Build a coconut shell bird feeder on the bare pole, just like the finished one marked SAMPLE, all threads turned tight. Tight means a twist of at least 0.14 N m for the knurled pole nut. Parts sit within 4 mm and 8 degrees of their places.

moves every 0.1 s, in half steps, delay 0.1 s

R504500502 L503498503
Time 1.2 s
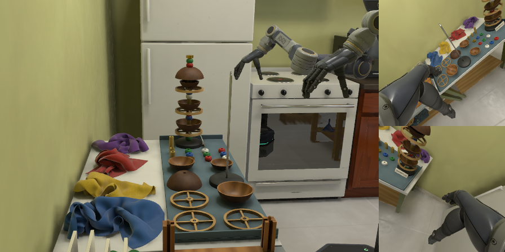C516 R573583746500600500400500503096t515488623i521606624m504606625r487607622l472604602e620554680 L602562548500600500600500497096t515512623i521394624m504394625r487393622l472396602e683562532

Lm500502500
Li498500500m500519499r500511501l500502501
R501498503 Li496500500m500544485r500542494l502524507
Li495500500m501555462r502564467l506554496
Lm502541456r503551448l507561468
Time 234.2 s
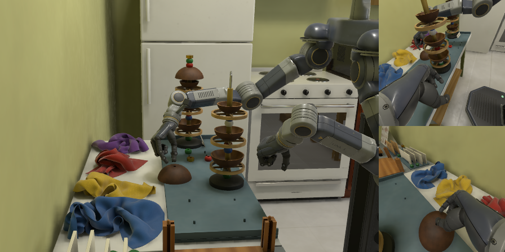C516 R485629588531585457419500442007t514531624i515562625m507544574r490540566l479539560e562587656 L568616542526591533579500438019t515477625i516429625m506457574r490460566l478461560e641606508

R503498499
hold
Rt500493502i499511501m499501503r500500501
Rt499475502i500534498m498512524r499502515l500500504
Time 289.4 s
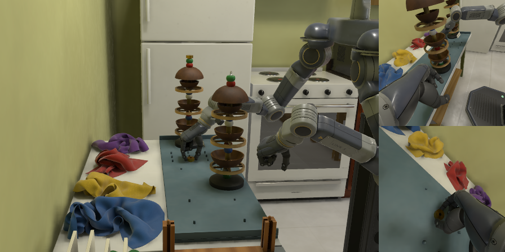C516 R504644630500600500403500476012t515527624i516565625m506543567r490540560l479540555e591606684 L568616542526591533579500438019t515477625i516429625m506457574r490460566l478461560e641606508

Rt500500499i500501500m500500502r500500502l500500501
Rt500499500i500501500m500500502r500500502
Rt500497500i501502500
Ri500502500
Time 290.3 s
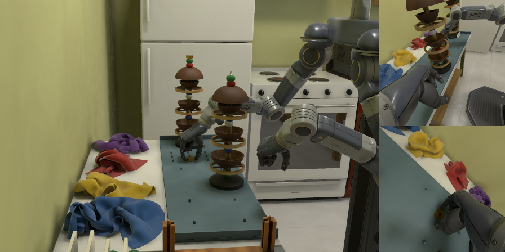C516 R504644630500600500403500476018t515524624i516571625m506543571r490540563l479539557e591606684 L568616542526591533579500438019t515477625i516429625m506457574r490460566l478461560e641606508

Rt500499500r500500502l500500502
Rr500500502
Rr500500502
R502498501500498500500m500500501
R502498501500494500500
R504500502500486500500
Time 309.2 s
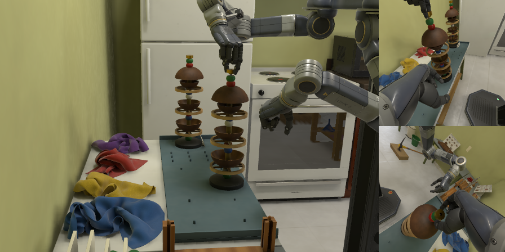C516 R535549579500600500550500413016t515525625i515568626m506543574r490540566l479539559e550521666 L568587542526591533579500438019t515477625i516429625m506457574r490460566l478461560e642577507

R503500503500504500500t500506500i500498500
R503500503500506500500t500503499i500495499
R501500503499526502500t501509497i502489496m500500498r500500498l500500499e503492523
R501500503501566503500t502515495i503482494m500500497r500500497l501500497
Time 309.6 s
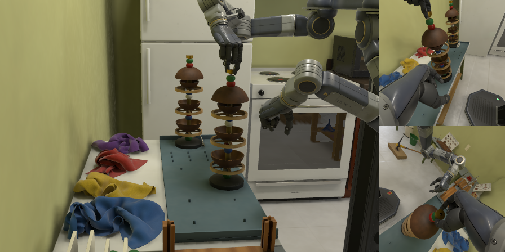C516 R535549579500600500547500412013t515527625i515567626m506543574r490540566l479539559e550521667 L568587542526591533579500438019t515477625i516429625m506457574r490460566l478461560e642577507

R502498505500594500500t502518495i503482494m500500497
R503498503498598499500m500500497r500500497e514464552
R503498503499596502500t503517495m500500497r500500497l501500498
R503498503499592502500m500500497l500500498
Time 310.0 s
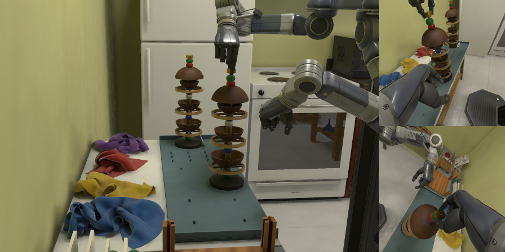C516 R535549579500600501490501401012t514528624i516565625m507544571r490540563l479539557e553516678 L568587542526591533579500438019t515477625i516429625m506457574r490460566l478461560e642577507

R503498503499590502500m500500497r500500497l500500498
R504498502500592500500m500500497l500500498
R504498502500596500500m500500497r500500497l500501498
R504498502500602500500
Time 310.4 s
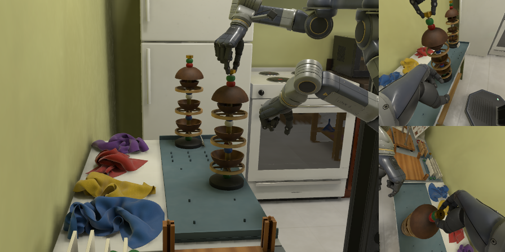C516 R535549579500600500429500430011t514528624i516565625m507544567r490540560l479539554e553504677 L568587542526591533579500438019t515477625i516429625m506457574r490460566l478461560e642577507

R504498502502606501500t504516495m500500497r500501498l500501498
R504498502502610501500e497474389
R504498500501612503500
R504498500501594503500t502510498i501489497m500501500e506498402
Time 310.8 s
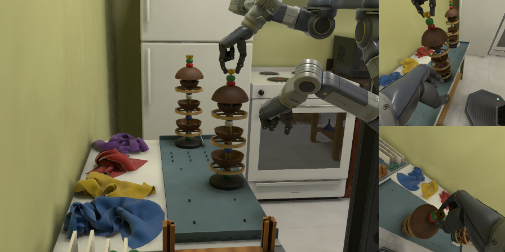C516 R535549579501600499400501500012t515528624i516565625m507544564r490541557l479541552e552497658 L568587542526591533579500438019t515477625i516429625m506457574r490460566l478461560e642577507

R504498500502548501500t500502500i500498500m500500501l500500501
Rt500499500i500501500
R504498502501492498500t501498500i501502500
R503498503501472498500t501496500i500503500
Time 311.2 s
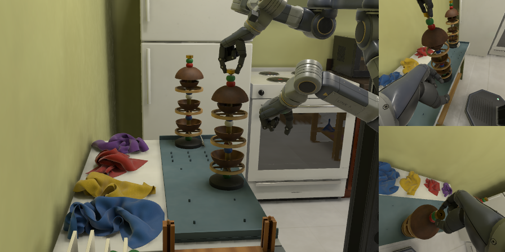C516 R535549579499600500409500541014t513527624i516567626m507544564r491541557l478541552e553496646 L568587542526591533579500438019t515477625i516429625m506457574r490460566l478461560e642577507

R503498503500436500500t501496500i501503500e497496562
R503498503500408500500i500503500
R504498506500396500500m500500501r500499501e500516605
R502498505498394499500m500500505r500498503l501499503
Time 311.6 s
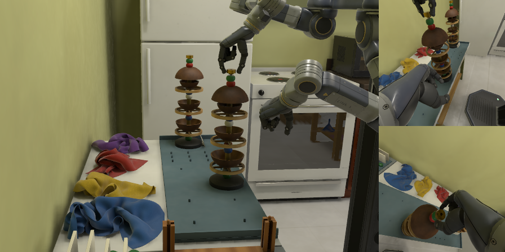C516 R535549579500600501400500499019t515523624i516570626m507544564r491541557l478541552e552496658 L568587542526591534579500438019t515477625i516429625m506457574r490460566l478461560e642577507

R502498505498396499500i499500500m500500506r500499506l500499504e507544593
R501500503500398500500m500500506l500499503e511536575
R500498500497404501500m500500505
R500498500498410499500r500500502l500500502
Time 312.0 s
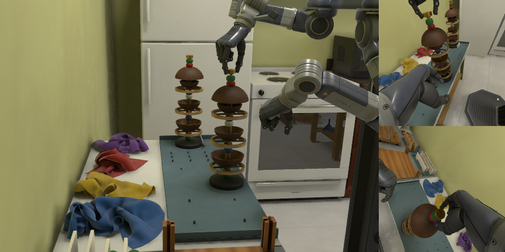C516 R535549580500600501429501429020t515522624i515571626m507544570r491539563l478540556e553503677 L568587542526591533579500438019t515477625i516429625m506457574r490460566l478461560e642577507

R501498503498410499500r500500502e496560505
R501500503498408499500m499500501
R501500503500404500500r499501502l501500502
R502500501500398500500e484530438
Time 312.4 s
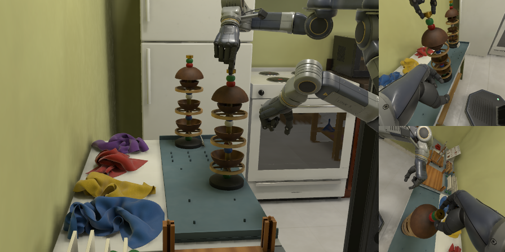C516 R535549579500600500489500401020t515522624i515571626m507543573r491540565l478539558e553515679 L568587542526591533579500438019t515477625i516429625m506457574r490460566l478461560e642577507

R503498499500416500500m500500501
R503498499499454502500
R503500503499484502500
R502498505500496500500
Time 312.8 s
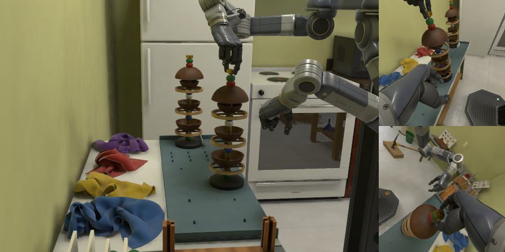C516 R534549579500600500545500411020t515522624i515571626m506543574r490540566l479539559e550520668 L568587542526591533579500438019t515477625i516429625m506457574r490460566l478461560e641578507

R502498505
hold
hold
Rt501505500i500493499
